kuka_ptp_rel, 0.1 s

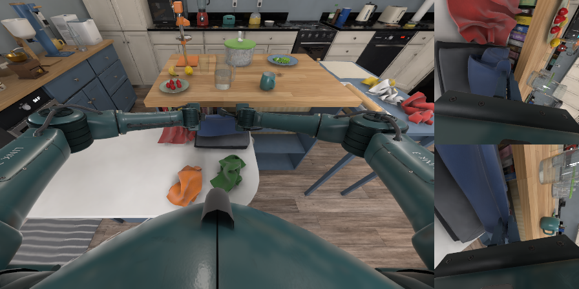R joints 75 24 -98 80 -157 56 -6, 665 -101 964, 80 0 -60, 60 0 80, 8. L joints 78 23 -101 80 25 -55 -3, 665 94 966, 80 -1 -60, 60 1 80, 4. Torso joints 475. Base. Head 0 49. Camera 107 0 1400, 66 0 -75, 0 -100 0

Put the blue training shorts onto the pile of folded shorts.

R: PTP_REL {A1 0.07, A2 0.10, A3 -0.36, A4 0.34, A5 1.11, A6 0.18, A7 -0.25}
R: GRIP(5.7)
L: PTP_REL {A1 -0.54, A2 0.17, A3 -0.10, A4 0.44, A5 -0.36, A6 -0.23, A7 0.41}
L: GRIP(5.1)
